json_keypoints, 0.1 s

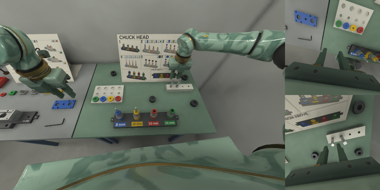R 499 -249 125, 0 0 -100, -10 -100 0, 28. L 372 275 216, 0 0 -100, -6 -100 0, 37. Base. Camera 121 -9 544, 54 -7 -84, -12 -99 0
{"right": {"points": [499.0, -248.9, 245.1, 501.0, -225.1, 125.1, 496.3, -272.9, 125.1]}, "left": {"points": [372.6, 275.3, 336.5, 370.6, 246.5, 216.5, 374.2, 303.4, 216.4]}, "base": [0.0, 0.0, 0.000]}

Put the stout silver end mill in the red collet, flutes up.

{"right": {"points": [499.2, -249.4, 241.3, 501.2, -225.6, 121.3, 496.4, -273.4, 121.4]}}
